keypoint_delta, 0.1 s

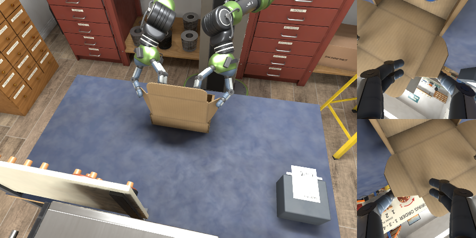R -117 586 513, 9 52 -85, 90 -41 -16, 57, tips 0 -41 145, 12 34 146, -12 34 146. L 71 586 475, -42 52 -74, 89 41 -20, 56, tips 0 39 145, 12 -33 146, -12 -34 146. Base. Camera 764, -3 83 56, 100 4 0

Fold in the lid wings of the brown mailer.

R498504507527496493498467489t500503501i500499500m500500500 L504503505473497505498469490t500498500i500500500m500500500 B500500500
